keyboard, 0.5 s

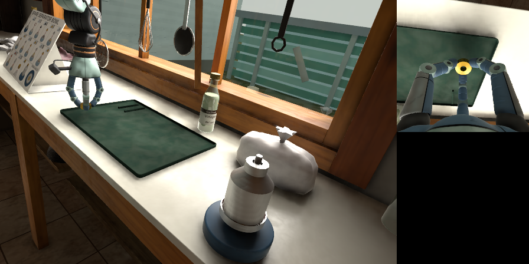R -315 303 754, 0 100 -1, -41 1 91, 26, tips 0 -20 147, 19 11 147, -19 11 147. Base. Camera 351, 7 41 91, 99 -16 0

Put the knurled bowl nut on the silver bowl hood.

> d18 r39 s17 i3 q2 l1 x15
